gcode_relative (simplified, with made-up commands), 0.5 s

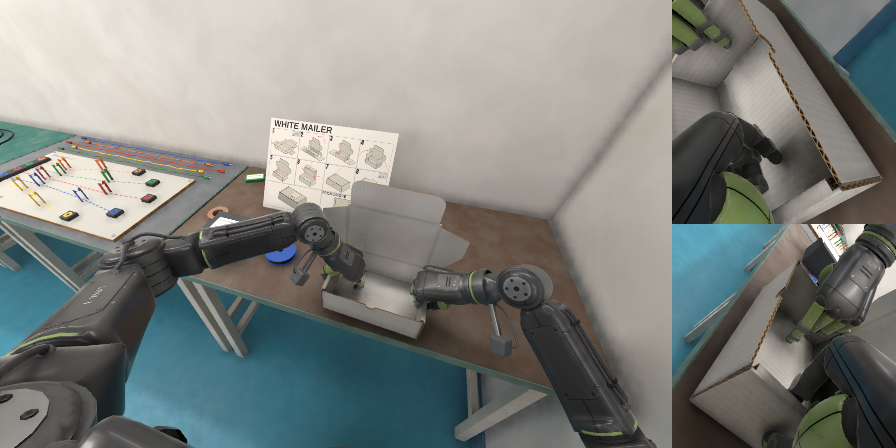R 460 -55 895, 23 15 -96, 2 99 16, 3, tips 14 28 123, 18 46 124, 6 46 60, -11 43 56, -22 42 51. L 475 134 876, 21 23 -95, -6 97 22, 46, tips 14 -4 124, 12 -87 125, 6 -44 73, -10 -41 65, -21 -39 58. Base. Head 18 42. Camera 96 27 1426, 71 23 -67, 31 -95 0

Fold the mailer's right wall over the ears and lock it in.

T1 G91 G1 X3.3 Y0.8 Z20.9 A0.0 B0.1 C0.0 S7.0
T1 M100 (thumb) -3.4 -25.4 6.2
T1 M100 (index) -2.6 21.2 10.5
T1 M100 (middle) -0.2 0.9 -1.5
T2 G91 G1 X2.3 Y1.0 Z24.8 A0.0 B0.0 C-0.5 S45.5
